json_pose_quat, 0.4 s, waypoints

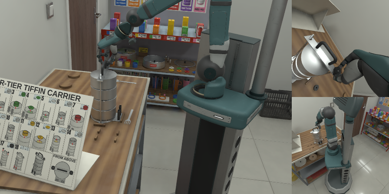R 235 -408 1150, -17 -14 -98, 63 -78 0, 11, tips 14 30 125, 15 68 126, 6 44 74. Base. Camera 1176 459 1620, -74 -51 -45, -59 80 6
{"arm": {"position": [0.235, -0.408, 1.150], "rotation": [0.037, 0.937, 0.331, -0.102], "gripper": 0.011, "thumb": [0.014, 0.030, 0.125], "index": [0.015, 0.068, 0.126], "middle": [0.006, 0.044, 0.074]}, "base": [0.000, 0.000, 0.000]}

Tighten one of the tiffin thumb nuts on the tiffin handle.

{"arm": {"position": [0.233, -0.409, 1.150], "rotation": [-0.001, 0.993, 0.025, 0.114], "gripper": 0.000, "thumb": [0.017, 0.048, 0.119], "index": [0.017, 0.050, 0.120], "middle": [0.006, 0.044, 0.069]}}
